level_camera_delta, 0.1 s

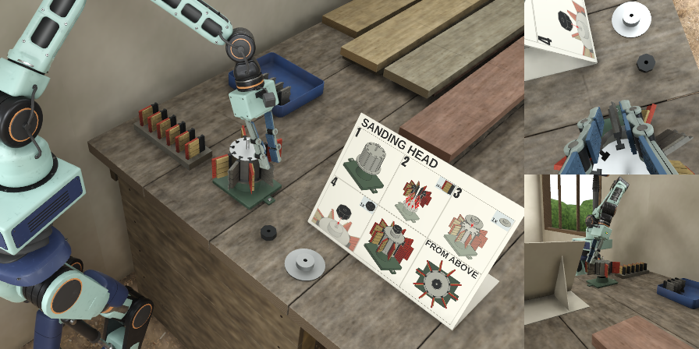R 44 960 1105, 26 93 -27, -71 -1 -71, 26. Base. Camera 1105, 2 68 74, 100 -3 0

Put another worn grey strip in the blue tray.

R500517500500500500474 B500500500
